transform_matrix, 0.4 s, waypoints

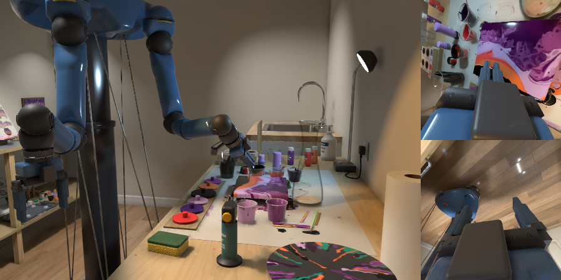R 363 -499 132, 0 0 -100, 1 -100 0, 94. L 534 234 136, 16 68 -72, 39 -71 -59, 9. Base. Camera 1161 -898 426, -58 80 -15, 81 59 -1
right matrix: 1.000 0.005 0.003 0.363 0.005 -1.000 0.001 -0.499 0.003 -0.001 -1.000 0.132; gripper: 0.094
left matrix: 0.908 0.390 0.155 0.534 0.188 -0.709 0.680 0.234 0.375 -0.588 -0.716 0.136; gripper: 0.009
base: 0.000 0.000 0.000

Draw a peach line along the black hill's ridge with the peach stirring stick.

left matrix: 0.911 0.366 0.191 0.535 0.158 -0.737 0.657 0.228 0.381 -0.569 -0.729 0.137; gripper: 0.000
